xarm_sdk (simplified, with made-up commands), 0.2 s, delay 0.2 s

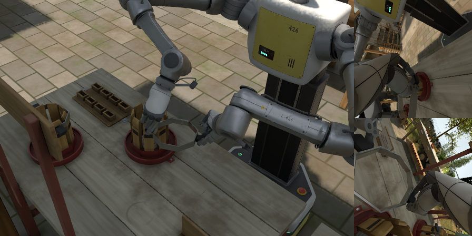R 641 -157 202, 17 -31 -93, 88 47 1, 11, tips 15 31 134, 16 69 135, 7 48 67, -11 47 60. L 561 2 202, 25 -48 -84, 89 46 0, 11, tips 16 -32 134, 20 -70 136, 7 -49 68, -11 -46 60. Base. Camera 1258 514 1048, -56 -50 -66, -67 74 1
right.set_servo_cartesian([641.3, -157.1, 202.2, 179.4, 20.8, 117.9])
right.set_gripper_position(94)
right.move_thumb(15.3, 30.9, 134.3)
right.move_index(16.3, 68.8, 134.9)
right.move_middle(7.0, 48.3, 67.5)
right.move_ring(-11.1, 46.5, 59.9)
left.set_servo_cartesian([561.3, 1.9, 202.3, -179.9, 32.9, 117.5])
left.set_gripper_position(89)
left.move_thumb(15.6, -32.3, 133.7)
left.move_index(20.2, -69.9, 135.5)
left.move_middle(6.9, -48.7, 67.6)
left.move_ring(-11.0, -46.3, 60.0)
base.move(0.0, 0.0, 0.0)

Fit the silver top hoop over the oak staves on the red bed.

right.set_servo_cartesian([600.6, -261.5, 215.1, 180.1, 20.8, 99.9])
right.set_gripper_position(0)
right.move_thumb(25.3, 61.8, 122.4)
right.move_index(20.5, 44.1, 125.7)
right.move_middle(6.9, 48.1, 68.2)
right.move_ring(-11.0, 46.3, 60.2)
left.set_servo_cartesian([571.7, -85.1, 214.3, -180.0, 32.6, 100.0])
left.set_gripper_position(0)
left.move_thumb(20.6, -58.3, 124.7)
left.move_index(21.2, -43.0, 124.3)
left.move_middle(6.9, -49.0, 67.7)
left.move_ring(-11.0, -45.8, 60.2)
base.move(-0.1, -0.1, 0.0)
